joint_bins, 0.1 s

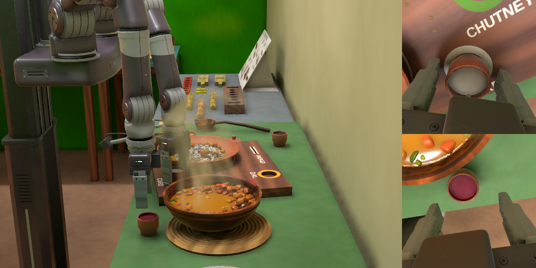R joints 53 55 23 100 8 2 -61, 266 -458 108, 0 1 -100, 0 -100 -1, 76. L joints -54 76 13 69 0 22 24, 322 -170 53, 0 1 -100, -51 -86 -1, 74. Torso joints 849. Base. Camera 455 -1784 685, -3 95 -30, 100 3 -2

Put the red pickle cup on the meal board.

128 128 128 128 128 128 128 206 128 128 128 128 128 128 128 202 128 128 128 128
